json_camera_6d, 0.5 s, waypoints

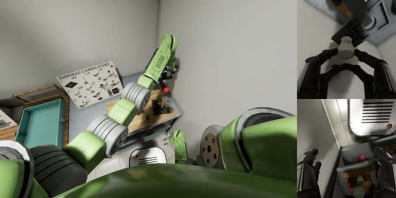R 223 401 941, 0 52 85, -99 11 -7, 126, tips 18 -74 147, 18 74 147, -18 74 147, -18 -74 147. L 161 -222 725, 25 19 95, -80 -51 31, 32, tips 18 23 146, 18 -25 147, -18 -5 140, -18 4 140. Base. Head -7 59. Camera 1660, 0 -52 -86
{"right": {"position": [0.223, 0.401, 0.941], "rotation": [0.127, 0.847, -0.516, -0.992, 0.108, -0.066], "gripper": 0.126, "thumb": [0.018, -0.074, 0.147], "index": [0.018, 0.074, 0.147], "middle": [-0.018, 0.074, 0.147], "ring": [-0.018, -0.074, 0.147]}, "left": {"position": [0.161, -0.222, 0.725], "rotation": [-0.546, 0.838, -0.021, -0.800, -0.514, 0.309], "gripper": 0.032, "thumb": [0.018, 0.023, 0.146], "index": [0.018, -0.025, 0.147], "middle": [-0.018, -0.005, 0.140], "ring": [-0.018, 0.004, 0.140]}, "base": [0.000, 0.000, 0.000], "head": [-0.127, 1.024]}

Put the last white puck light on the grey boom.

{"right": {"position": [0.223, 0.400, 0.941], "rotation": [0.126, 0.847, -0.516, -0.992, 0.108, -0.065], "gripper": 0.126, "thumb": [0.018, -0.074, 0.147], "index": [0.018, 0.074, 0.147], "middle": [-0.018, 0.074, 0.147], "ring": [-0.018, -0.074, 0.147]}, "left": {"position": [0.160, -0.220, 0.727], "rotation": [-0.537, 0.844, 0.000, -0.800, -0.509, 0.317], "gripper": 0.018, "thumb": [0.018, -0.016, 0.125], "index": [0.018, 0.028, 0.113], "middle": [-0.018, 0.026, 0.119], "ring": [-0.018, -0.026, 0.119]}, "base": [0.000, -0.001, -0.001], "head": [-0.128, 1.024]}
